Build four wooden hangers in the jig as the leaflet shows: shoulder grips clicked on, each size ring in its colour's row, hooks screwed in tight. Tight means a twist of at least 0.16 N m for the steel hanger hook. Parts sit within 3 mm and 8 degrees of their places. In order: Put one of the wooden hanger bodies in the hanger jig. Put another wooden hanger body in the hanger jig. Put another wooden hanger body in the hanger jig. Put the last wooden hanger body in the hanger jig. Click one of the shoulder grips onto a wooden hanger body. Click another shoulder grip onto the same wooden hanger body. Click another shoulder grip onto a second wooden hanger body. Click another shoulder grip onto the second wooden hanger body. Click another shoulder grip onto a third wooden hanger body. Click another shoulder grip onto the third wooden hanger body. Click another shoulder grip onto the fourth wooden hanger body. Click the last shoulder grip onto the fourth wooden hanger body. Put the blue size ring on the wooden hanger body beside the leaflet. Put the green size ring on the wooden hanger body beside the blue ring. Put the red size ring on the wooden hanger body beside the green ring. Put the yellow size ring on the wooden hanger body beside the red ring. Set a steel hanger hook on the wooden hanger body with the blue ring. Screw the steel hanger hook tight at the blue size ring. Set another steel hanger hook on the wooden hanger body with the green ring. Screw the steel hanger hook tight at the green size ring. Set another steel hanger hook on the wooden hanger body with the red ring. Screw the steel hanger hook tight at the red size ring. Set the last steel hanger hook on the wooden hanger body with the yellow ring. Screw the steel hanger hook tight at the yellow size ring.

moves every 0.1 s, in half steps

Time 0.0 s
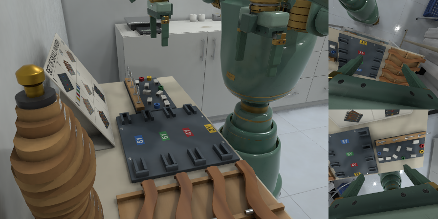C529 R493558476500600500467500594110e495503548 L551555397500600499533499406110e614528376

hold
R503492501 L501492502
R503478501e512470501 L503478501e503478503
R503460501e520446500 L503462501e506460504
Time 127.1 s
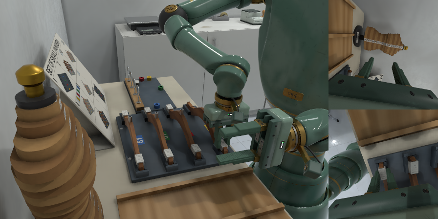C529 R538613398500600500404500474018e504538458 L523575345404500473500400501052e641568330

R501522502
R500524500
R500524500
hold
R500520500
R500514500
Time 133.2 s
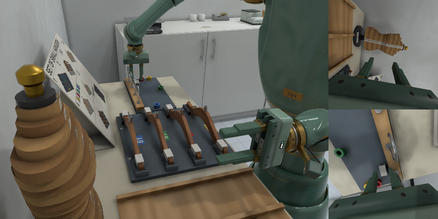C529 R466616525499600500402499481030e523518542 L523575345404500473500400501052e641569330

R502522499
R502516499
hold
R503516501499500498479
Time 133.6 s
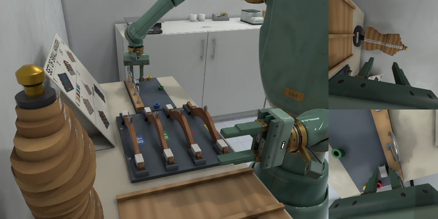C529 R466616525497600500402497481029e523519541 L523575345404500473500400501052e641569330

hold
hold
hold
hold
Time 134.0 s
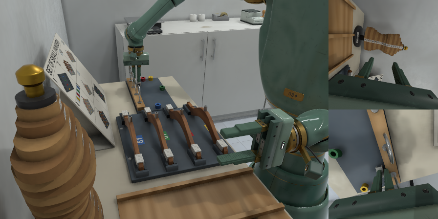C529 R466616524497600499402497481008e523518541 L523575345404500473500400501052e641569330

hold
R498502501500500500500
hold
hold
hold
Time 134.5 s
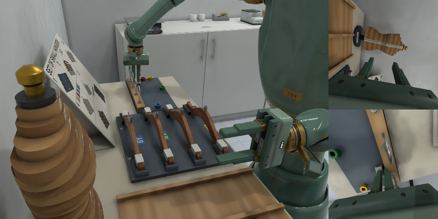C529 R466616525496600499402496482007e523518541 L523575345404500473500400501052e641569330

R500500500500500500500
hold
hold
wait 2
R500500500500500500524
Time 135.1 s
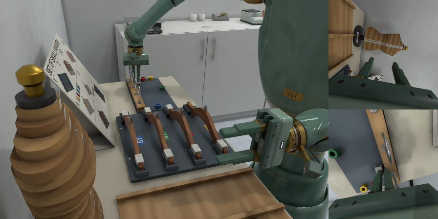C529 R465616525496600499402496482007e523518541 L523575345404500473500400501052e641569330

hold
hold
hold
R503500501
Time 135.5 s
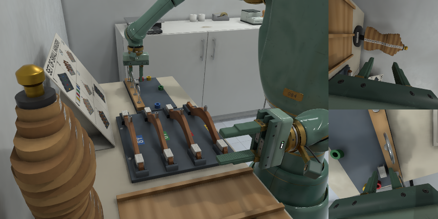C529 R466616524497600499402496482031e523518541 L523575345404500473500400501052e641569330

R504502500501500497500
R505496502502498495500
R504482500
R502474499
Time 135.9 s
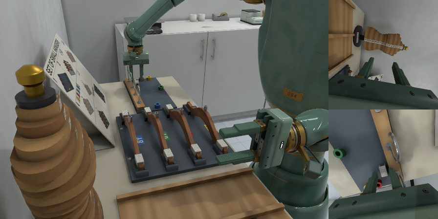C529 R466615525499600500402499481031e523518542 L523575345404500473500400501052e641569330

R500476500
R500486500
hold
hold
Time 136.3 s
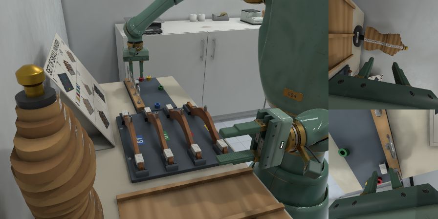C529 R466612525499600500402499481031e525517543 L523575345404500473500400501052e641569330

hold
hold
hold
R503498501500486500500
R503498503500470500500
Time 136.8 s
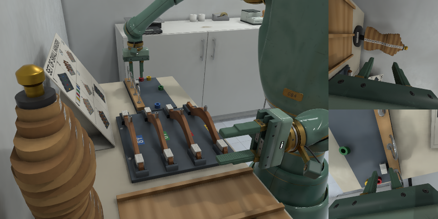C529 R467612525499600500404499473031e525517543 L523575345404500473500400501052e641569330

R505500502500454500500
R505500502500438500500
R506498504500430500500
R506498504499432498514
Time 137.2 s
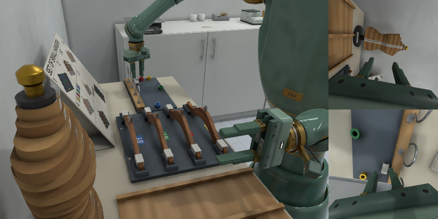C529 R468612525499600500422499437031e526517544 L523575345404500473500400501052e641569330

R505500502499432498500
R503500501500430500500
R497500499500430500500
R495500498500430500500
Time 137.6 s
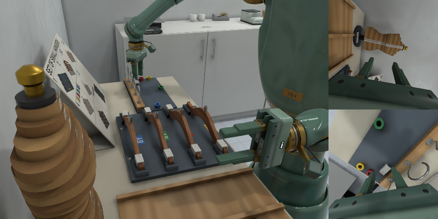C529 R468612525500600499464500407045e525517543 L523575345404500473500400501052e641569330

R495502498500430500500
R495502498500432500500
R495502498500448500500
R497500499500464500500
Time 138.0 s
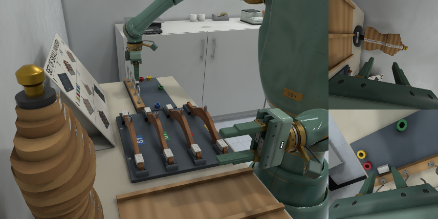C529 R466612525500600500516500401045e524517542 L523575345404500473500400501052e641569330

R498500501501480502500
hold
hold
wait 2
R500504500
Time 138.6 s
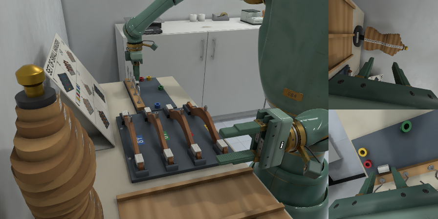C529 R466612525500600500521500402045e524517542 L523575345404500473500400501052e641569330

R500512500
R500520500
R500524500
R500520500
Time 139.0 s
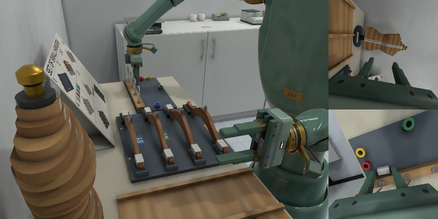C529 R466617525500600500521500402045e522519541 L523575345404500473500400501052e641569330

R500514500
hold
R502502499
R502500499498500501481
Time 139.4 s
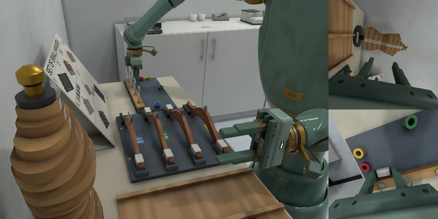C529 R466619525500600500521500402045e521520540 L523575345404500473500400501052e641569330

hold
hold
R500498500
hold
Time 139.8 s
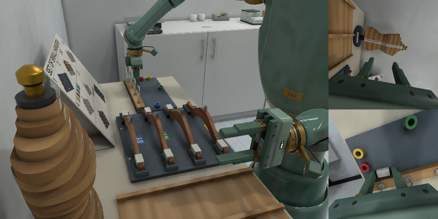C529 R466619525500600499521500402035e522519540 L523575345404500473500400501052e641569330

hold
hold
hold
R500500500500500500493
R500500500500500500504
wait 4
R504496498
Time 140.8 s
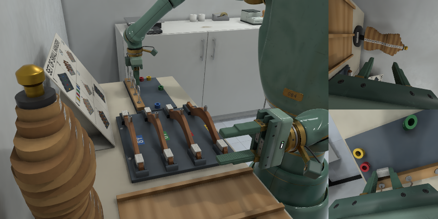C529 R466618525500600499521500402032e522520540 L523575345404500473500400501052e641569330

R507494497
R513494490
R517494485
R520498486
